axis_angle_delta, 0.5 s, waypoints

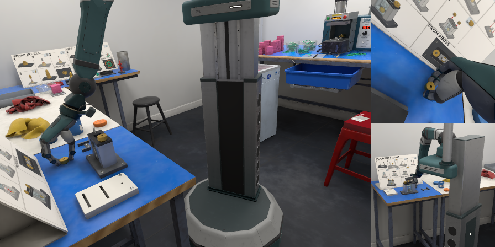R 605 -314 816, 0 0 -100, 86 -52 0, 21, tips 15 28 125, 21 65 125, 4 63 126. Base. Camera 969 345 1164, -80 -46 -39, -46 88 -10

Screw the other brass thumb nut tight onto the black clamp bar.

position: 0.0 0.0 0.0; gripper: 0.6; thumb: 0.0 0.5 -0.2; index: 0.0 -0.3 -0.1; middle: 0.0 -0.1 -0.1
base: 0.0 0.0 0.0
